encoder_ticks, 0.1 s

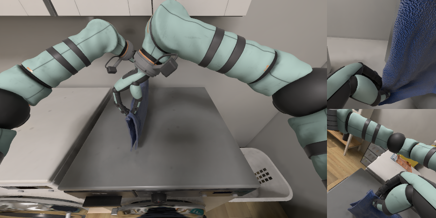R joints 117 38 -62 86 145 -85 14, 463 88 270, -18 0 -98, -2 100 0, 4, tips 14 34 103, 17 49 105, 4 51 105. L joints 107 49 -58 68 112 -68 -35, 728 84 271, 61 6 -79, -9 100 0, 2, tips 14 -34 103, 17 -48 105, 4 -49 104. Torso joints 121. Base. Head 0 24. Camera 246 1 470, 75 0 -66, 0 -100 0
3379,2479,1342,3023,3698,1079,2202,4,14,34,103,17,49,105,4,51,105,3270,2609,1384,2827,3317,1273,1644,2,14,-34,103,17,-48,105,4,-49,104,121,0,0,2048,2048,2320

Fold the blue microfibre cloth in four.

3355,2504,1344,3064,3684,1094,2200,0,14,46,98,17,39,101,4,46,103,3260,2594,1384,2824,3319,1280,1650,0,15,-46,98,17,-40,101,4,-45,103,121,0,0,2048,2048,2321
